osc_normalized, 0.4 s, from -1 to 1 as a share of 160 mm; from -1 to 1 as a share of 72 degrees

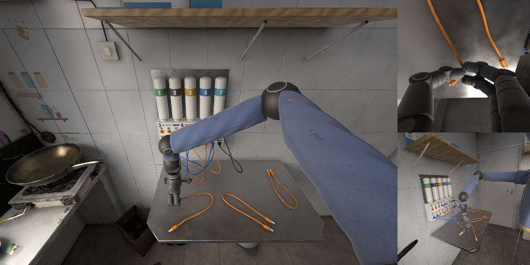R 615 191 62, -1 0 -100, -100 -5 1, 0, tips 0 -10 159, 15 7 160, -15 6 160. Base. Head 7 31. Camera 147 11 772, 85 11 -52, 13 -99 0

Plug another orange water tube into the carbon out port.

[0.007, 0.067, -0.299, -0.003, -0.001, 0.004, 1.00, 0.000, 0.000, 0.000, 0.000, 0.000, 0.000, 0.000, 0.000, 0.000, 0.000, 0.000, 0.000, 0.000, 0.000]
